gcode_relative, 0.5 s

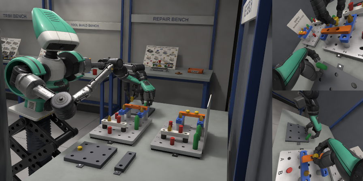R 529 63 134, 3 5 -100, 60 80 6, 11, tips 15 33 124, 24 58 125, 6 60 125, -10 43 56, -22 42 51. L 566 219 60, 1 0 -100, -79 61 -1, 35, tips 15 -22 124, 24 -72 125, 7 -72 125, -10 -40 66, -21 -39 59. Base. Camera 953 -1227 504, -29 93 -24, 95 30 4

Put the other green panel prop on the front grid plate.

T1 G91 G1 X-0.1 Y1.3 Z-9.6 A-0.2 B0.2 C-0.2 S0.0
T2 G91 G1 X0.1 Y0.0 Z-1.2 A0.0 B0.0 C0.0 S33.3
T2 M100 (thumb) -0.1 -2.5 0.5
T2 M100 (index) 0.1 1.2 0.5
T2 M100 (middle) 0.0 3.0 0.0
